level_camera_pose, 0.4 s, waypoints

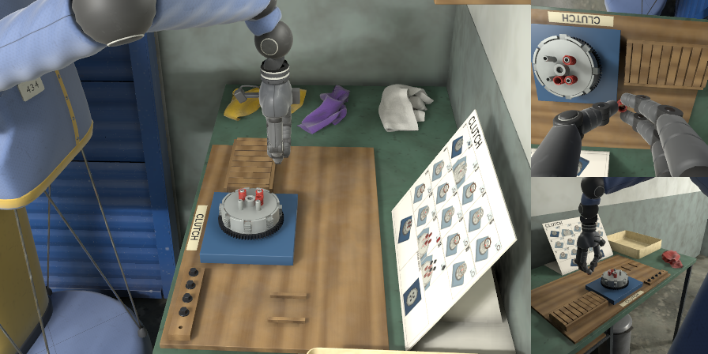R 3 863 1390, 2 100 1, 8 -1 100, 2, tips 0 -13 175, 15 11 177, -15 12 178. Base. Camera 1805, -2 56 83, 100 3 0
R501716597502600501508499600002t500500500i500500500m500500500 B500500500

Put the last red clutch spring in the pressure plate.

R486712573500600500508500600000t500506498i500495498m500494498
